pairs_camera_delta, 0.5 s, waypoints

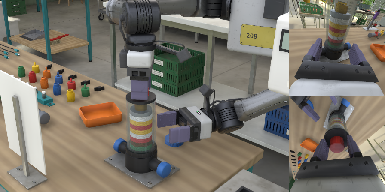R -7 -16 916, 0 91 41, -11 41 -91, 52. L 60 81 988, -95 14 -30, -33 -39 86, 74. Base. Camera 582, 0 -91 -41

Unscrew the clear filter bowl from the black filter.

R: position x=-1 y=+2 z=+1 rotation rx=-0.1 ry=+0.0 rz=+0.0 grip=-40 | L: position x=+0 y=+0 z=+0 | base forward=+0 left=+0 turn_left=+0.0
